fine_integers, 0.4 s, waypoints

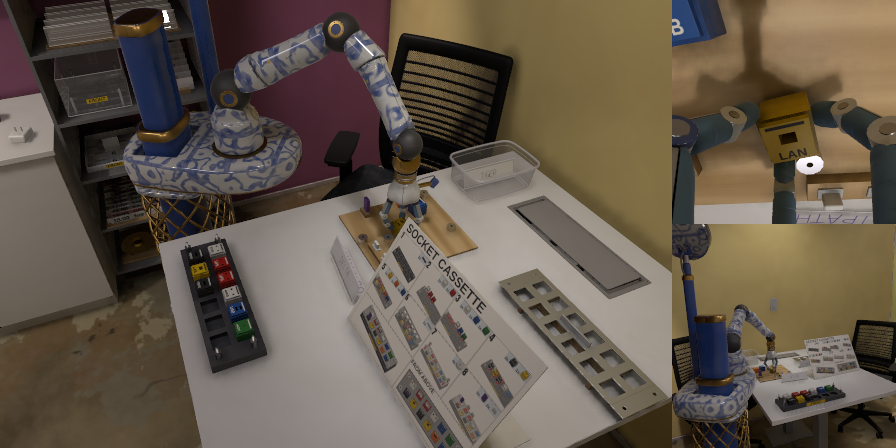R 550 -111 42, 0 -1 -100, -2 -100 1, 43, tips 0 -29 146, 26 15 146, -26 15 146. Base. Camera 578 -1227 962, -15 75 -64, 98 18 -2
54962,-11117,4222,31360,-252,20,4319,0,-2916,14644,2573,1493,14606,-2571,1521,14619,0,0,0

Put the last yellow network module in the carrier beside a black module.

54894,-11199,6561,31359,-252,20,2819,0,-1702,14193,1100,667,13966,-1092,593,13975,9,4,1
